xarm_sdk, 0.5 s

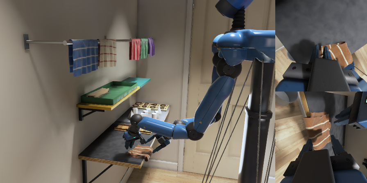R 472 61 809, 74 -1 -67, 67 -2 74, 65. L 602 96 810, 31 -34 -89, -68 -73 5, 17. Base. Camera 213 1439 1468, 24 -95 -22, -97 -25 2
right.set_servo_cartesian([471.8, 61.2, 808.9, 131.9, -0.2, 88.8])
right.set_gripper_position(584)
left.set_servo_cartesian([602.2, 96.5, 809.8, 177.0, -27.2, -41.6])
left.set_gripper_position(158)
base.move(0.0, 0.0, 0.0)

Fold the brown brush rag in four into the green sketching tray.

left.set_servo_cartesian([619.4, 83.8, 805.7, 179.4, -26.0, -42.7])
left.set_gripper_position(215)
